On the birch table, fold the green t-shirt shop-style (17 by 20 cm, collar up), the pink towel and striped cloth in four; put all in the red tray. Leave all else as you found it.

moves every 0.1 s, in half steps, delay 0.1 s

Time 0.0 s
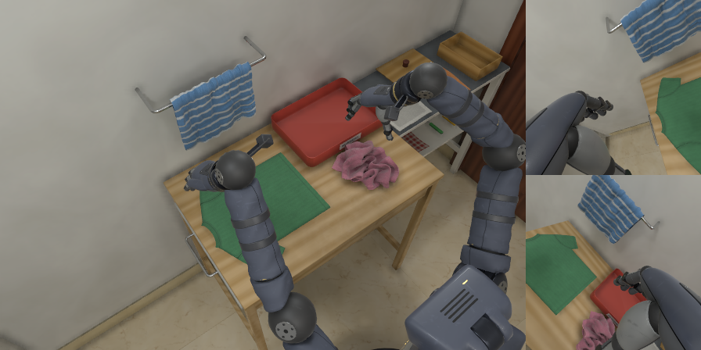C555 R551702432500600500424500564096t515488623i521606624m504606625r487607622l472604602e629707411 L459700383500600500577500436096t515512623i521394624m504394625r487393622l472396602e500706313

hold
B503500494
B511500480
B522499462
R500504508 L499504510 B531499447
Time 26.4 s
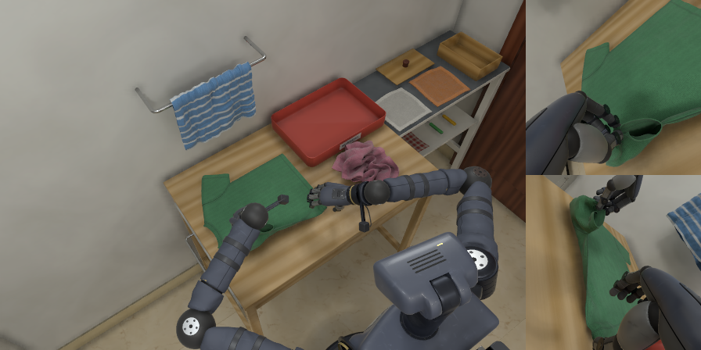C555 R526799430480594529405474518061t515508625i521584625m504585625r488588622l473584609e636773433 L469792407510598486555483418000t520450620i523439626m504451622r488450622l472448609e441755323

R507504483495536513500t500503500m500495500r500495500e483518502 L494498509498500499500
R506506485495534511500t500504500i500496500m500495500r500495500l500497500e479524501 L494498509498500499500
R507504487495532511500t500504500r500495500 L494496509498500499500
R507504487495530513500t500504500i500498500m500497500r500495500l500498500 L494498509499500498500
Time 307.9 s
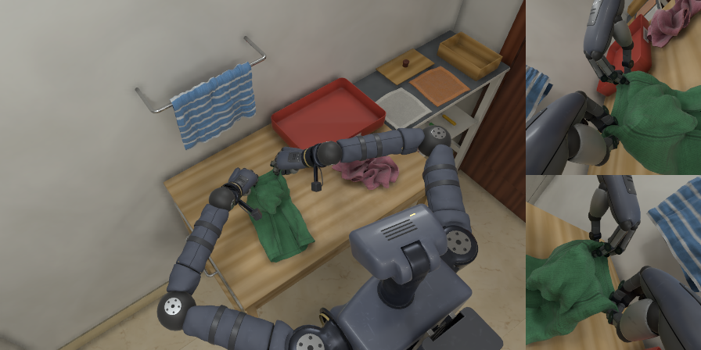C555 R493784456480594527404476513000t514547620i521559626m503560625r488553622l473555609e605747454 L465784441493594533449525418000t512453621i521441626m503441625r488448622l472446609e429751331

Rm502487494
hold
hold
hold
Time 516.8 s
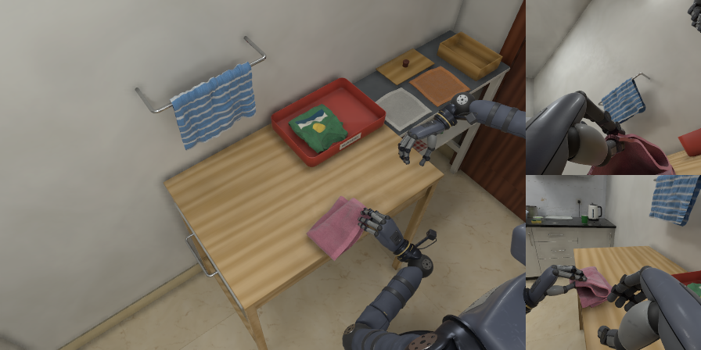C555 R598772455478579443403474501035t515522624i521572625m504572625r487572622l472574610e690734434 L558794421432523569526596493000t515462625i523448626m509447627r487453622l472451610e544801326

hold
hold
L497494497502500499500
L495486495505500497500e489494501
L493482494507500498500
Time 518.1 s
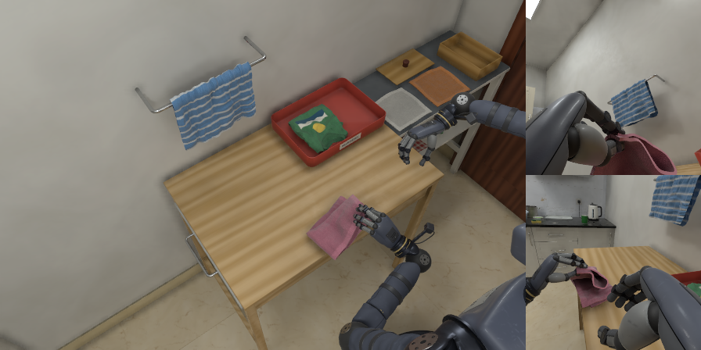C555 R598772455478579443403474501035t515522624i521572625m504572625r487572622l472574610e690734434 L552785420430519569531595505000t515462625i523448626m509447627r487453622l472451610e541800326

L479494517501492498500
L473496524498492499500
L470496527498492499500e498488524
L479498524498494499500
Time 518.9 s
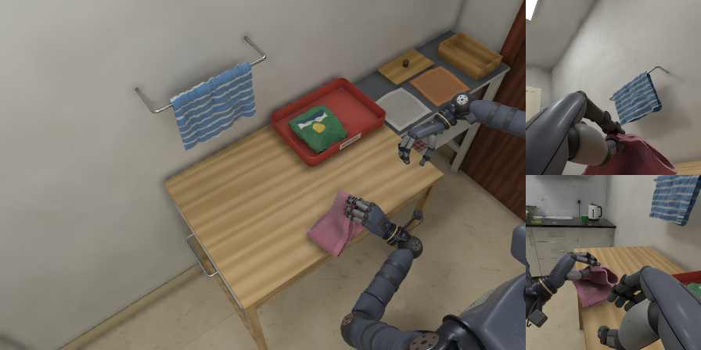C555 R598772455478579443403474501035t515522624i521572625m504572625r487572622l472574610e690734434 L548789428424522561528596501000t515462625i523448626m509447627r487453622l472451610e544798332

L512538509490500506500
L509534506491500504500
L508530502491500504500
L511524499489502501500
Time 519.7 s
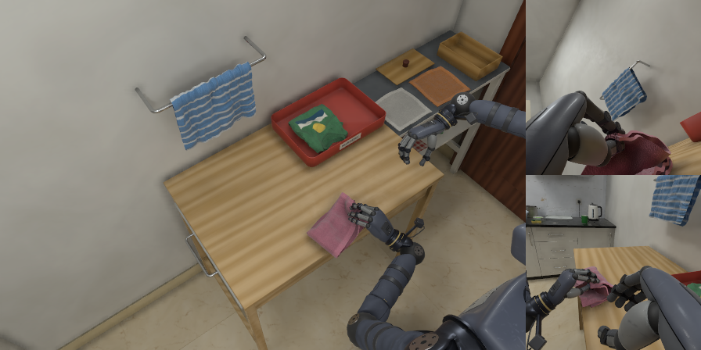C555 R598773455478579443403474501035t515522624i521572625m504572625r487572622l472574610e690734434 L551800428425528559526596488000t515462625i523448626m509447627r487453622l472451610e547800332

L507514496493502496500
L507512496493500496500
L507510496493500496500
L507508496495502497500
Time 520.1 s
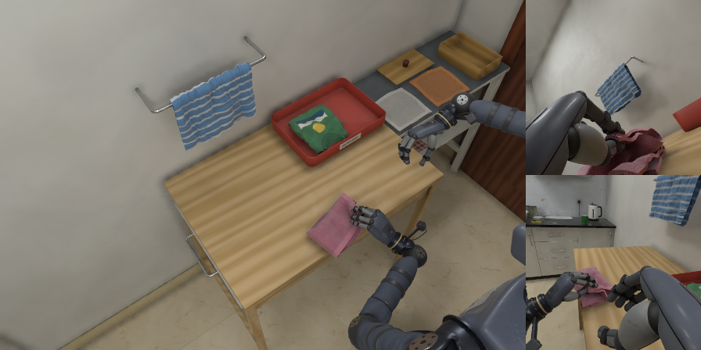C555 R598772455478579443403474501035t515522624i521572625m504572625r487572622l472574610e690734434 L553803428426533558529594483000t515462625i523448626m509447627r487453622l472451610e548801330

L505508495496502499500
hold
L501502498498500499500
hold
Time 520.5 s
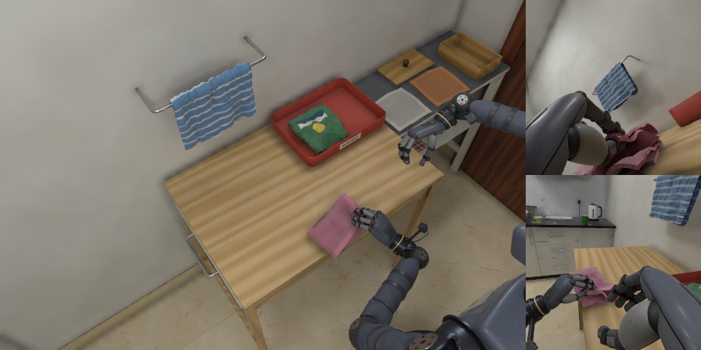C555 R598772455478579443403474501035t515522624i521572625m504572625r487572622l472574610e690734434 L554804427427535558529594481000t515462625i523448626m509447627r487453622l472451610e548801329

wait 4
L498498499
hold
hold
hold
L502502499
L502504499
L502502499t505466483i497519491m496511494r500497500l499497500
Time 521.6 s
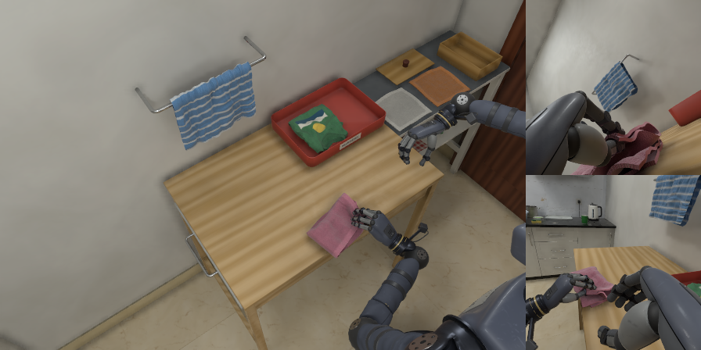C555 R598772455478579443403474501035t515522624i521572625m504572625r487572622l472574610e690734434 L554804427427535558529594481000t515462625i523448626m509447627r487453622l472451610e548801329

Lt502487495i498503498m495500497r500489501l499492500
Lt501504499i499491500m497493498r500490500l500490500
Lt502507500i501489500m499492499r500488500l500488500
Lt502508500i500493498m500493499r500494499l501494500
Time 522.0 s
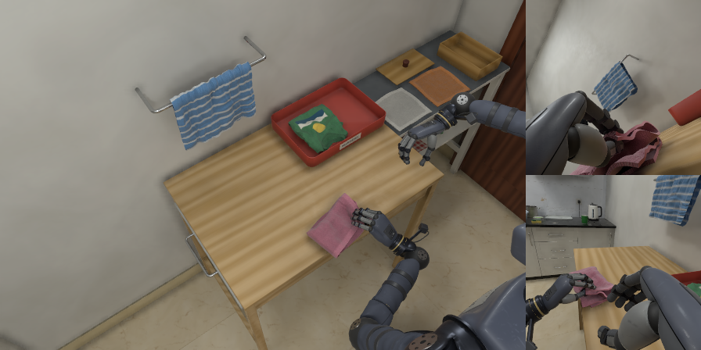C555 R598772455478579443403474501035t515522624i521572625m504572625r487572622l472574610e690734434 L554804427427535558529594481005t514462624i521442626m504442625r487443622l472442610e548801329

Lm499497500l501496500
Lt500501500i500501499r500499500
Lt500502500i500498500m500498500r500496500l500496500
L500498500i500498501
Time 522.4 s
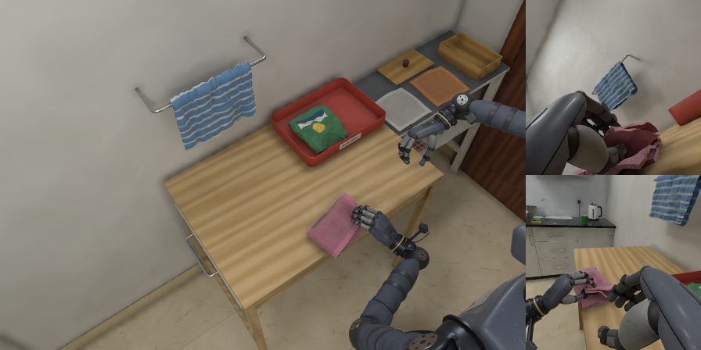C555 R598772455478579443403474501035t515522624i521572625m504572625r487572622l472574610e690734434 L554804427427535558529594481016t515469624i521437625m504438625r487438622l473437610e548801329

Lt500505500i500495500m500495500r500494500l500494500
L504496501i500497500
L507496504t500505500i500496500m500496500r500496500l500495500
L514498510
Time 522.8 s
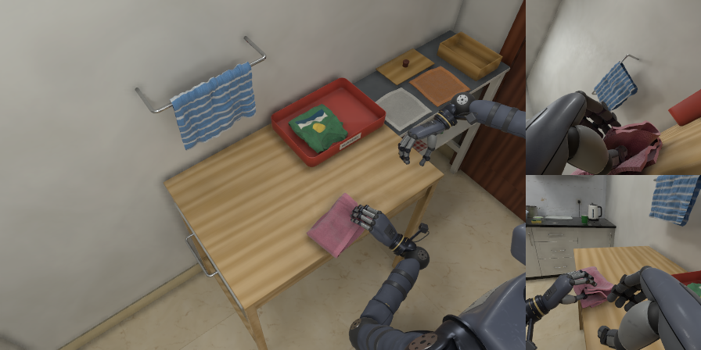C555 R598772455478579443403474501035t515522624i521572625m504572625r487572622l472574610e690734434 L555804427427535558529594481026t515473624i521433625m504432625r487432622l473430610e549801330

L519500513t500504500i500496500m500497500r500497500l500497500
L525500515
L529500516t500503500i500497500m500497500r500497500l500497500e521492524
L531498516e517488531
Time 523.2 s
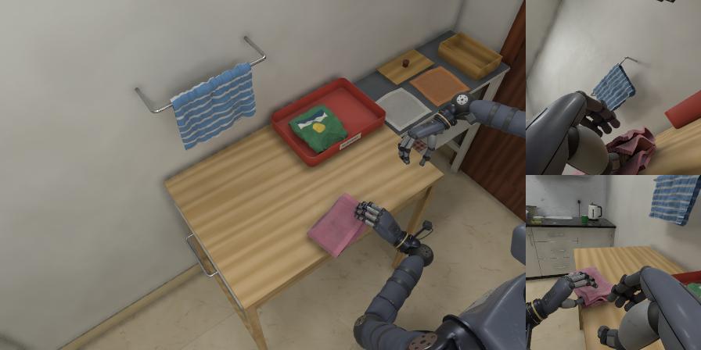C555 R598772455478579443403474501035t515522624i521572625m504572625r487572622l472574610e690734434 L559804430427535558529594481032t515477624i521429625m504430625r487429622l473427610e553800333

L533498515t500504500i500497500m500496500r500496500l500496500e514484535
L537498510e512484532
L536494503i500497500m500497500r500497500l500497500e511484528
L528496495e509492515
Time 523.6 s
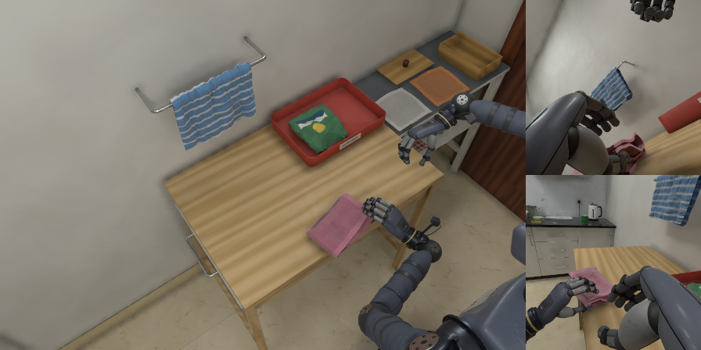C555 R598773455478579443403474501035t515522624i521572625m504572625r487572622l472574610e690734434 L566803432426535558529594481039t515480624i521426625m504426625r487425622l472423610e556797340

L520498489t500502500i500498500m500498500r500498500l500498500
L516498486r500499500
L515496483t500503500i500498500m500498500r500498500l500498500
L515498481
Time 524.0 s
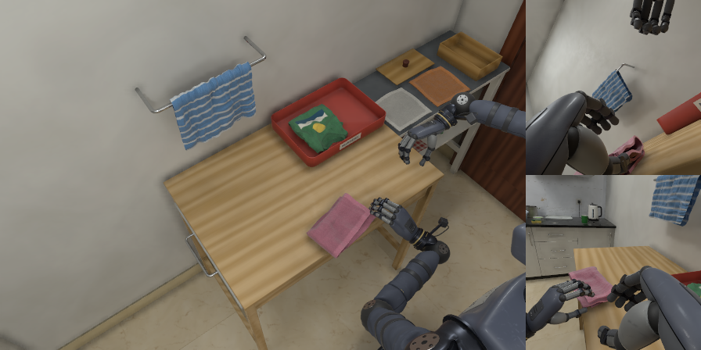C555 R598772455478579443403474501035t515522624i521572625m504572625r487572622l472574610e690734434 L571803430427535558529594481043t515482624i521424625m504424625r487423622l472421610e557797340

L515498481t500503500i500497500m500498500r500497500l500498500
L514498479
L512500476t500503500i500497500m500497500r500497500l500497500
L509502475
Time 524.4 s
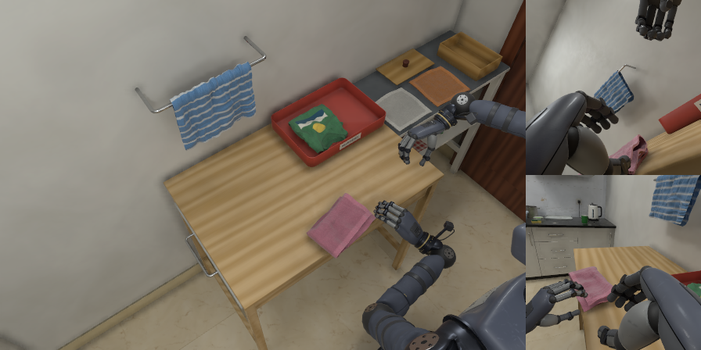C555 R598772455478579443403474501035t515522624i521572625m504572625r487572622l472574610e690734434 L574802425427535558530594481049t515485624i521421625m504421625r487420622l472419610e558799337

L503502474t500503500i500497500m500497500r500497500l500497500e488504489
L494502467
L489506462t500503500i500497500m500497500r500497500l500497500e484514467
L483510454e488524449
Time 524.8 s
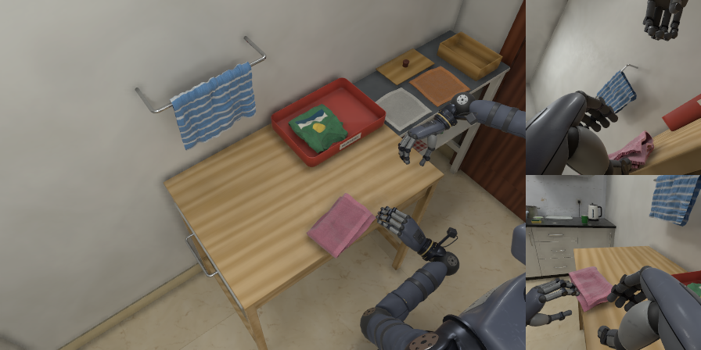C555 R598773455478579443403474501035t515522624i521572625m504572625r487572622l472574610e690734434 L574803418427535558529594481055t515488624i521418625m504418625r487417622l472415610e555801333

L479512453t500503500i500498500m500497500r500498500l500498500e489524441
L474512458e489522441
L473512462t500502500i500498500r500498500l500499500e490518444
L472510466500500500500e492516444
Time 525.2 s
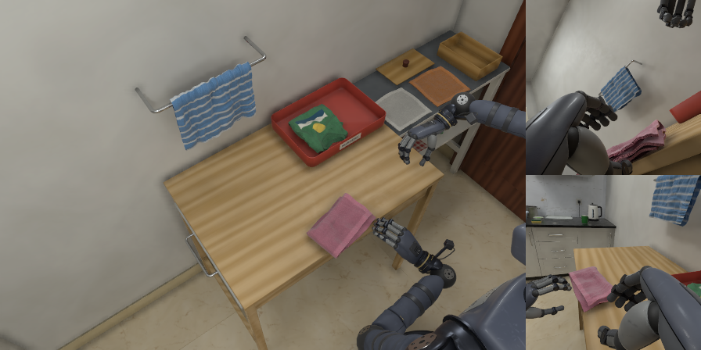C555 R598772455478579443403474501035t515522624i521572625m504572625r487572622l472574610e690734434 L568806409427535558530594481060t514491624i521416625m504415625r487415622l472413610e553806321

L473510470498502499500t501502500i500498500m500499500r500498500l501499500e491512446
L474510474496504499500e483506454
L473510476497504497500m500498500l500499500e476500465
L473510478497502497500e472498472
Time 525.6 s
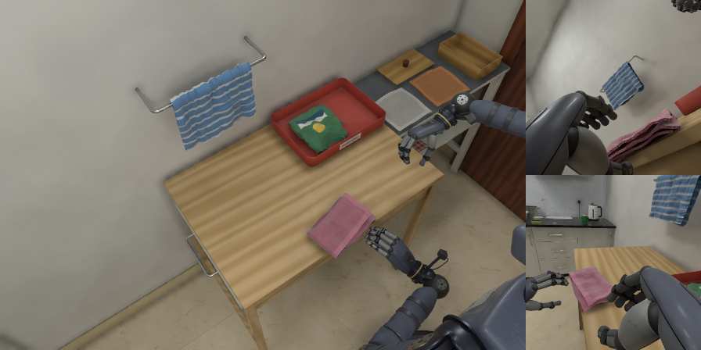C555 R598772455478579443403474501035t515522624i521572625m504572625r487572622l472574610e690734434 L563808404429537559530593478063t515493624i521414625m504414625r487413622l473412609e549807311

L474510481496502499500
L477508486496504499500
L478508488497504497500
L480506489
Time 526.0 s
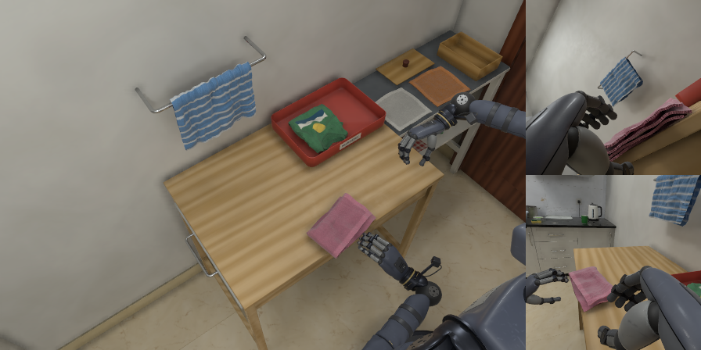C555 R598772455478579443403474501035t515522624i521572625m504572625r487572622l472574610e690734434 L558810400431540560531592474064t515493624i521414625m504413625r487413622l472411609e544806306

L482506489498502499500
L484506492496504499500
L485506494
L491502496
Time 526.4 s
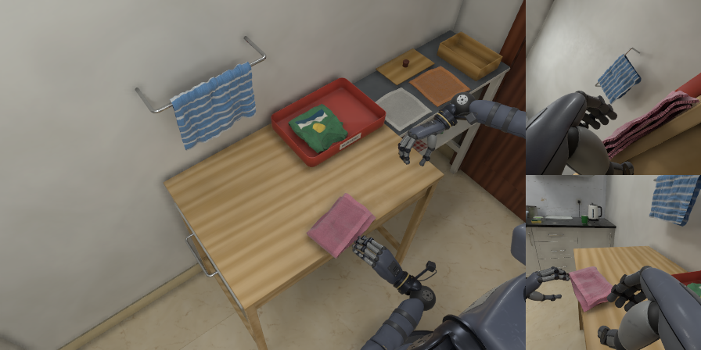C555 R598772455478579443403474501035t515522624i521572625m504572625r487572622l472574610e690734434 L554811399432542560531591472064t515493624i521414625m504413625r487413622l472411609e540805303

hold
hold
hold
R486500498504500499500
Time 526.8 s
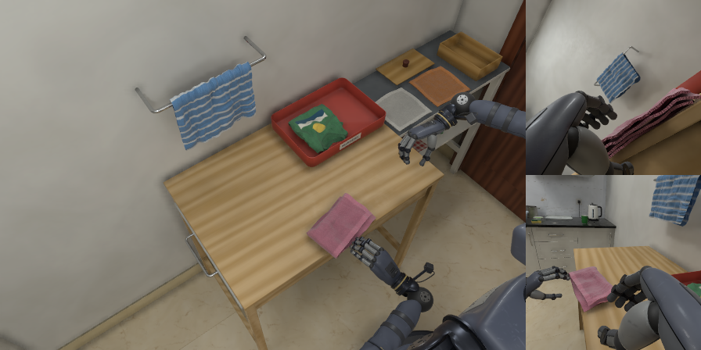C555 R598772455478579443403474501035t515522624i521572625m504572625r487572622l472574610e690734434 L554811398432542560531591472064t515493624i521414625m504413625r487413622l472411609e540805302

R474500497508500500500
R466498497513498499500
R464500497513498499500t500499500i500501500m500501500r500501500l500501500
R462500496515498498500
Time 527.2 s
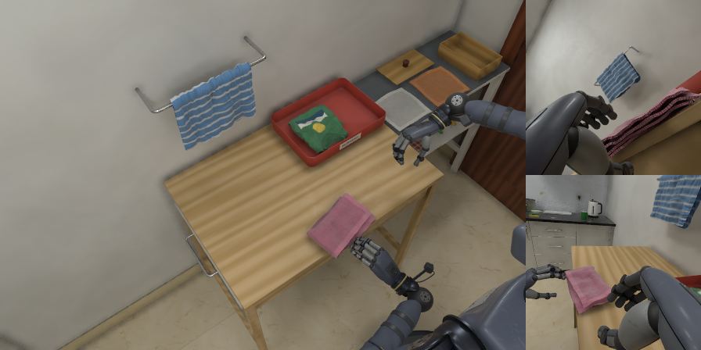C555 R591773455479583449403475498035t515522624i521572625m504572625r487573622l472574610e686733435 L554811398432542560531591472064t515493624i521414625m504413625r487413622l472411609e540805302

R457502497515498498500m500501500l500501500
R452502496517498498500
R446504494517498498500t500499500i500501500m500501500r500501500l500501500
R441506495519496499500
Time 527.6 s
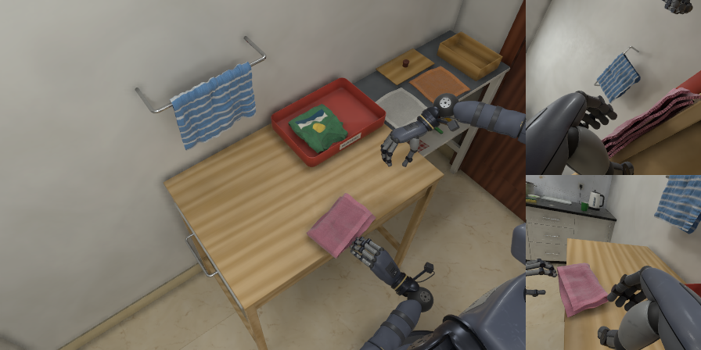C555 R581773455481589459403477494037t514521624i521573625m504573625r487574622l472575610e679731436 L554811398432542560531591472064t515493624i521414625m504413625r487413622l472411609e540805302

R439508494519496499500m500501500l500501500
R436510493521494499500t501499500
R432512490521494499500r500501500l500501500
R428516489521494499500
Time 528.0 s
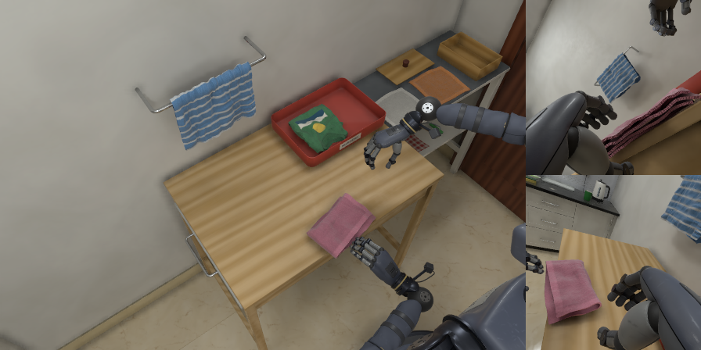C555 R566776454484595473403480486039t515520624i521574625m504574625r487575622l472576610e667730437 L554811398432542560531591472064t515493624i521414625m504413625r487413622l472411609e540805302

R429518487519494499500t500499500
R429520487519492499500
R429524487518490501500
R429530487516488500500
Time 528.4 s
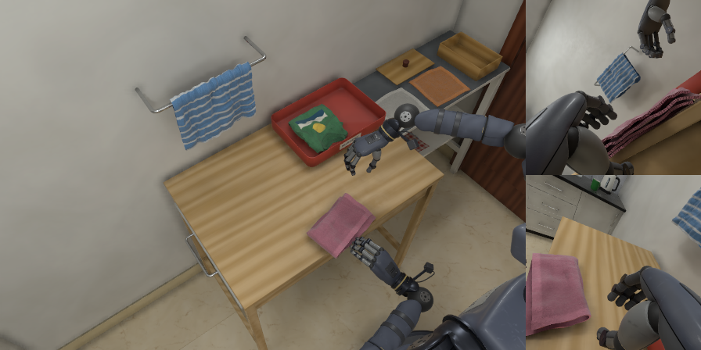C555 R552780452486598484404483478040t515519624i521574625m504574625r487575622l472577610e653730436 L554811398432542560531591472064t515493624i521414625m504413625r487413622l472411609e540805302

R429538487515488500500
R433542489515486500500
R439548488513486499500
R448548486510490501500
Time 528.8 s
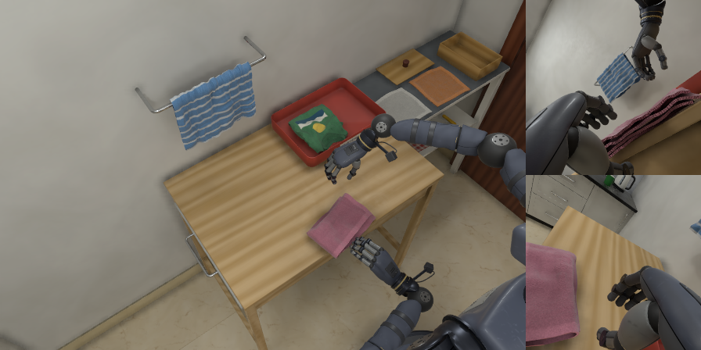C555 R538789450488599492407486467040t515519624i521574625m504574625r487575622l472577610e635735431 L554811398432542560531591472064t515493624i521414625m504413625r487413622l472411609e540805302

R458548485508492500500 L500500500
R471544486
R481542487502498501500
R487538486
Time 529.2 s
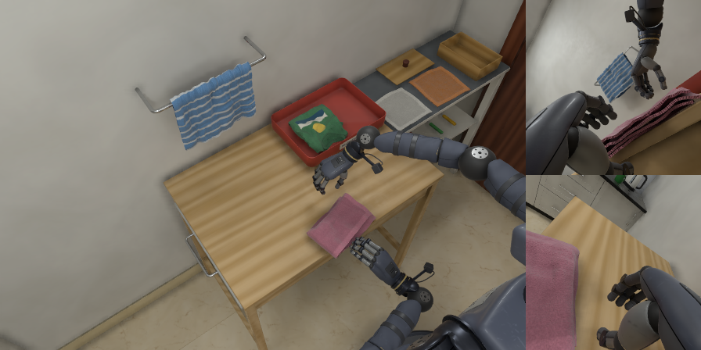C555 R531800447489599495408488463040t515519624i521574625m504574625r487575622l472577610e626740426 L554811398432542560531591472064t515493624i521414625m504413625r487413622l472411609e540805303

R491536487
R494534490
R496534493
R496530491
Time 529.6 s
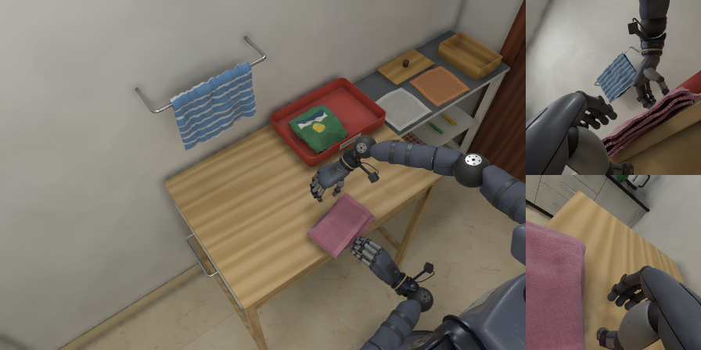C555 R530807445488599495408488463040t515519624i521574625m504574625r487575622l472577610e624745423 L554811398432542560531591472064t515493624i521414625m504413625r487413622l472411609e540805302

R498528491
R502516494
R504506493
R506500493
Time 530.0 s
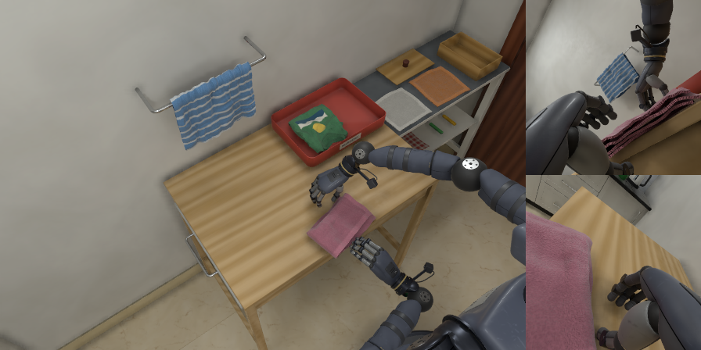C555 R530811444488599495408488463040t515519624i521574625m504574625r487575622l472577610e624747423 L554811398432542560531591472064t515493624i521414625m504413625r487413622l472411609e540805302

R506498491
R507498489
R507500487
R510500486
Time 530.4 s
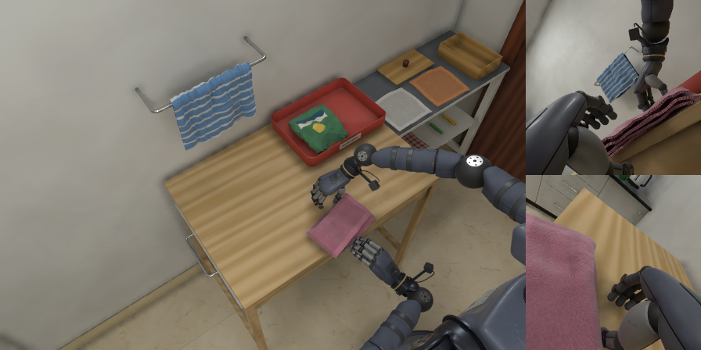C555 R531811441488599496408488463040t515519624i521574625m504574625r487575622l472577610e627746425 L554811398432542560531591472064t515493624i521414625m504413625r487413622l472411609e540805302

R512500485
R512498485
R511498482
R511500482
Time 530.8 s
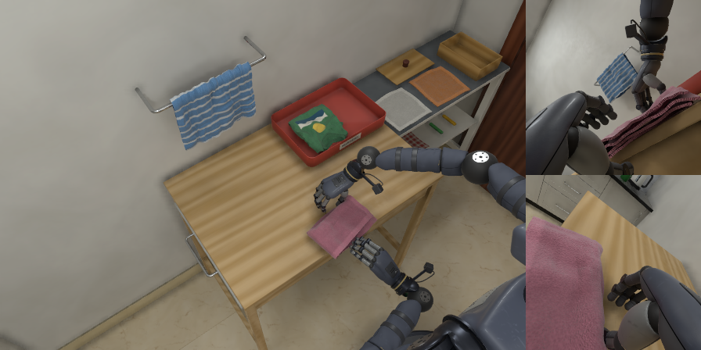C555 R533810437488599496408488463040t515519624i521574625m504574625r487575622l472577610e632745428 L554811398432542560531591472064t515493624i521414625m504413625r487413622l472411609e540805302

R513502483
R512500487
R510500486
R507500489
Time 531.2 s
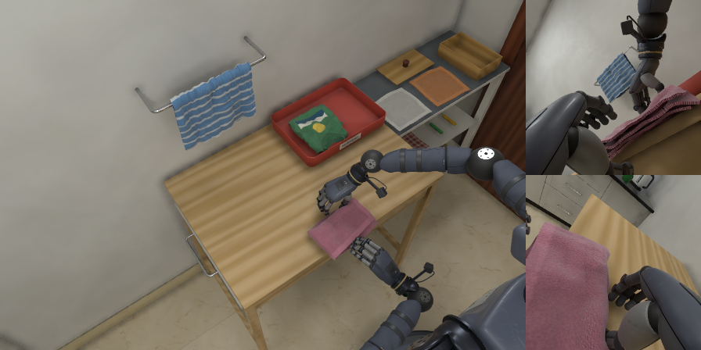C555 R536811435488599495408487463040t515519624i521574625m504574625r487575622l472577610e635744430 L554811398432542560531591472064t515493624i521414625m504413625r487413622l472411609e540805302

R506500491
R504500493
R504500493
hold
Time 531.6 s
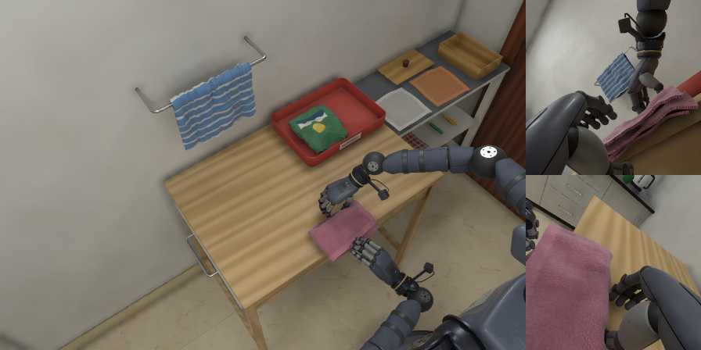C555 R537811433488599495408488463040t515519624i521574625m504574625r487575622l472577610e637743430 L554811398432542560531591472064t515493624i521414625m504413625r487413622l472411609e540805302

Rt500500501
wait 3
Lm500501500
L499500502500502500500t500501500i500499500m500499500r500499500l500499500
Rt500500499 L497500503500506500500t500502500i500498500r500498500l500498499
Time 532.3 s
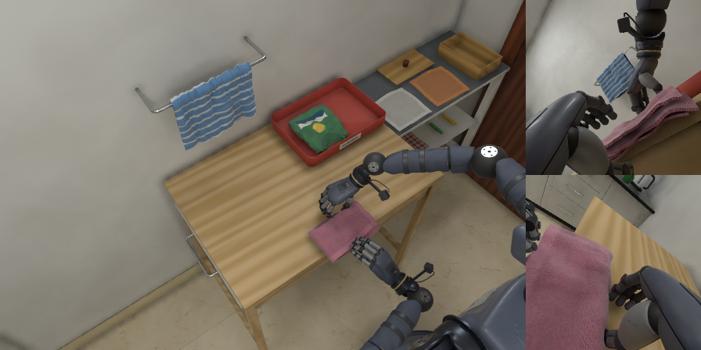C555 R537811433488599495408488463039t515520625i521574625m504574625r487575622l472577610e637743430 L554811399433542561531591472065t515493624i521414625m504413625r487413622l472411609e540805302

L496500507500508500500
L496502509500508500500t500502500i500498500m500498500r500498500l500497499
L493502513500510500500
L490500516500512500500
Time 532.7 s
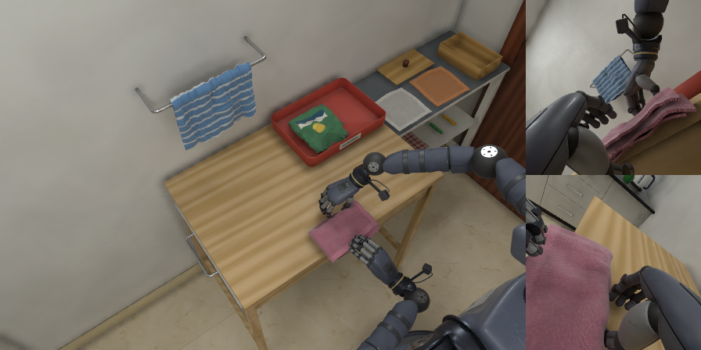C555 R537811433488599495408488463039t515519624i521574625m504574625r487575622l472577610e637743430 L553812401436542565529591470068t515495624i521412625m503411625r487411622l472410609e537804302

L489500520500512500500
L488500522500512500500e475488508
L486500523500510500500e475486510
L484500523500510500500
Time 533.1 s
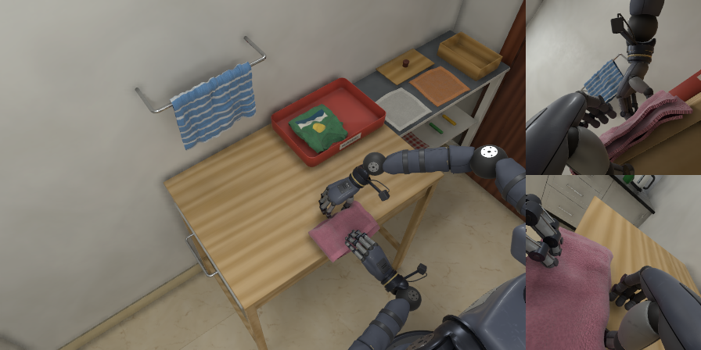C555 R537811433488599495408488463039t515519624i521574625m504574625r487575622l472577610e637743430 L550812406443542570526591467069t515495624i521411625m503411625r487411622l472409608e532802303

L486500523500508500500
L486500521500506500500
L489498518500506500500
L490498514t500497500i500501500r500502500l500503501
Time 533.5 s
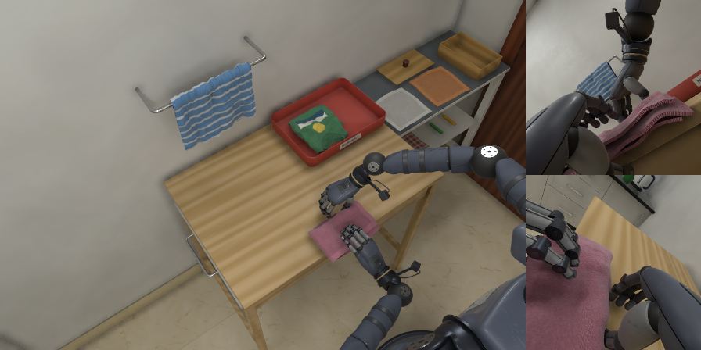C555 R537811433488599495408488463039t515519624i521574625m504574625r487575622l472577610e637743430 L547812410446542573525591466069t515495624i521411625m503411625r487411622l472409608e529800305

L494496507t500493500i499504500m501501500
L499494502t500495500m501503500r500503500
L501492498i500504500m500505500r500504500l500503500
L501492498t500495500i500503500m500501500r500506500l500506500
